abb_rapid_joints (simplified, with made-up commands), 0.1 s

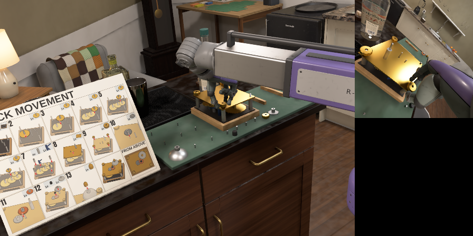R joints -40 94 176 -36 -104 102, 609 322 103, -1 0 -100, 37 -93 0, 26, tips 16 27 122, 24 67 122, 6 67 122, -8 29 66, -17 31 57. Torso joints 710. Base. Camera -412 626 599, 88 -13 -45, -21 -97 -12
MoveAbsJ [-39.6,93.9,176.5,-35.8,-104.1,102.1], v10, fine, tool0;
g_MoveTo 25.6;
Set_thumb [15.5,26.7,121.8];
Set_index [23.5,67.4,122.4];
Set_middle [6.2,67.3,122.2];
Set_ring [-7.8,28.5,65.8];
Set_little [-16.9,30.6,57.0];
Set_torso [710.0];
Set_base [0.0,0.0,0.0];

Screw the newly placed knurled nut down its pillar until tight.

MoveAbsJ [-39.3,94.3,124.1,-35.9,-88.1,79.9], v1500, fine, tool0;
g_MoveTo 28.2;
Set_thumb [15.4,25.3,121.8];
Set_index [23.5,68.1,122.4];
Set_middle [6.2,68.9,122.2];
Set_ring [-7.8,28.5,68.8];
Set_little [-16.9,31.6,65.0];
